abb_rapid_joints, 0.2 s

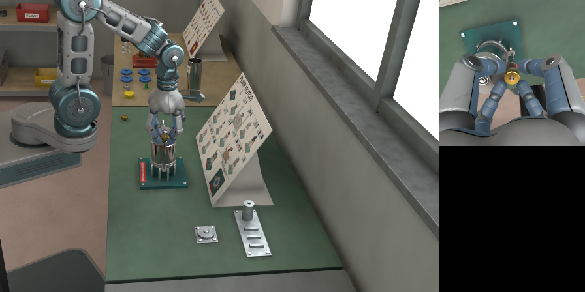R joints 71 -62 -3 134 0 49 165, 373 -196 175, 0 0 -100, -99 -11 0, 32, tips 0 -26 157, 26 0 157, 0 25 158, -26 0 157. Torso joints 580. Base. Camera -338 -1310 919, 55 66 -50, 80 -60 8
MoveAbsJ [70.6,-61.6,-3.2,133.9,-0.3,49.5,165.0], vmax, fine, tool0;
g_MoveTo 31.9;
Set_thumb [0.0,-25.6,157.4];
Set_index [25.7,0.0,157.2];
Set_middle [0.0,25.3,157.5];
Set_ring [-25.7,0.0,157.3];
Set_torso [580.4];
Set_base [0.0,0.0,0.0];

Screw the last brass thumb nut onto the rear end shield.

MoveAbsJ [70.6,-61.5,-4.0,133.4,-0.3,50.7,165.0], vmax, fine, tool0;
g_MoveTo 32.5;
Set_thumb [0.0,-25.8,157.5];
Set_index [25.9,0.0,157.2];
Set_middle [0.0,25.0,157.5];
Set_ring [-25.5,0.0,157.5];
